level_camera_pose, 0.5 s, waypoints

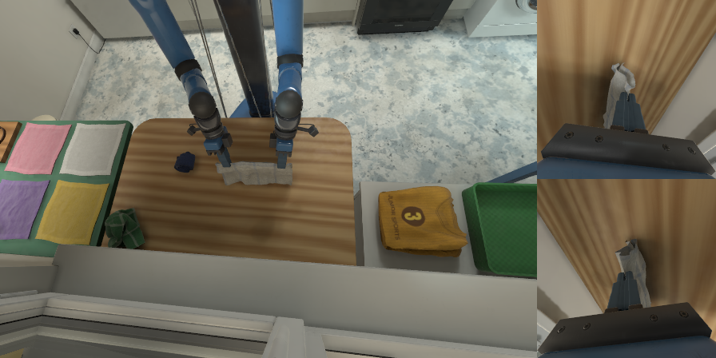R -241 767 325, 9 89 -45, 13 44 89, 2. L -47 766 311, -16 89 -43, -1 -43 -90, 2. Base. Camera 1028, -11 94 32, 99 12 0
R440692331509589455513544589002 L488691328484589457499457410002 B500500500

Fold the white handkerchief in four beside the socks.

R440701341506586450512549586002 L489701338487587452498451413001
